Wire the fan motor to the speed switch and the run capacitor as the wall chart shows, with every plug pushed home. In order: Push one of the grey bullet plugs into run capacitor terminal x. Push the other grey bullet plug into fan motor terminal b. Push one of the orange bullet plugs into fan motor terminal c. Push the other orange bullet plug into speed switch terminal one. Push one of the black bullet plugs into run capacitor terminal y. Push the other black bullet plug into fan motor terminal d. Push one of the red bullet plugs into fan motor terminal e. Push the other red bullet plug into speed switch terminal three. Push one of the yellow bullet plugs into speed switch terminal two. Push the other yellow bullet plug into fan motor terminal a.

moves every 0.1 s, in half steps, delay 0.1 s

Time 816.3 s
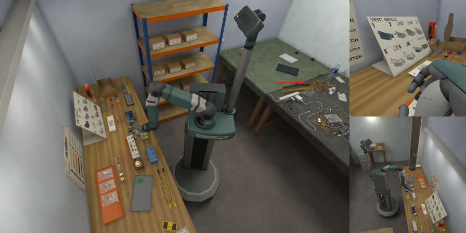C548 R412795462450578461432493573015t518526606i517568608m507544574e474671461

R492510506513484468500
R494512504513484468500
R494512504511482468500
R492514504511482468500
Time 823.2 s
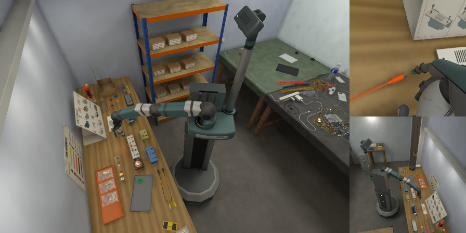C548 R386816476544585471426553541042t517526606i523622616m507544574e468724466

hold
hold
hold
hold
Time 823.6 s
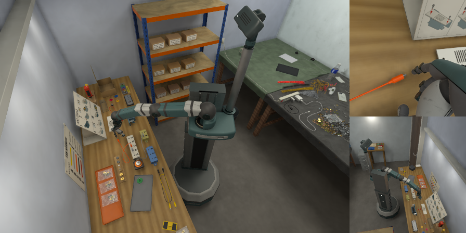C548 R386816476544585471426553541042t517526606i523622616m507544574e468724466

hold
R500486498i492467508
R502470498i492464504
R504454498i495470496
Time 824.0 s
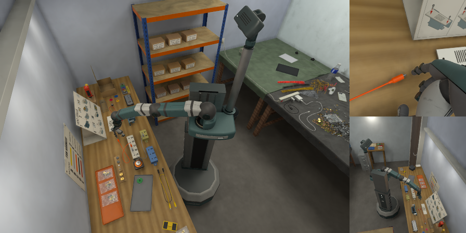C548 R386814476544585471426553541033t517526606i517604622m507544574e467719466

R504446496500498500500i500482485
R502442494500496502500i501488488
R498446492502492504500t499496500i501489493
R495458486504484506500i501491498
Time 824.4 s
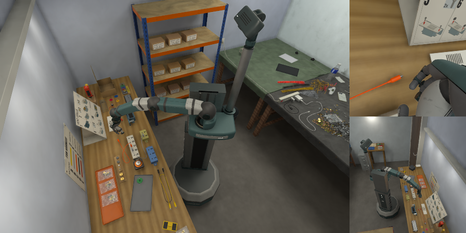C548 R387803475544586472424552540019t517526606i516576608m507544574e466703465

R491474478504478510500t500504499i500497499
R489486472506472512500t500499500i500496500
R487494467507470514500t500501499i500497499
R487498467507468516500t501508497i502488496m500500498
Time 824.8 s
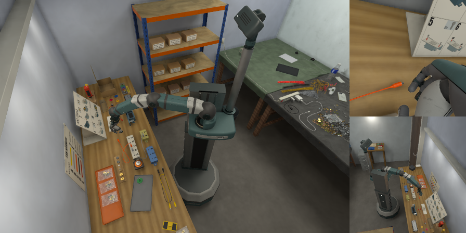C548 R385798470541590483415544528017t517525606i517569607m507544574e466696462

R487498467509468516500t500502500i500497500m499500500
R489498468509468516500t501508498i501493498m500500498
R489496466509468516500t500497502i499505502m500500502
R489498466509468516500i499505502
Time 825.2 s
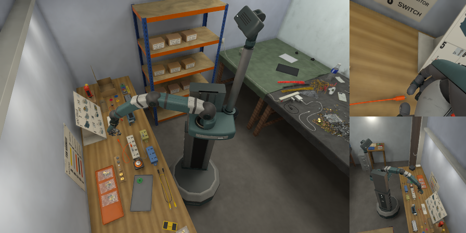C548 R382798464532595498406532509007t517531604i518561605m506544572e467691458

R489498466511470516500
R491498466511470516500
R491498466511470516500
R491498466513470517500
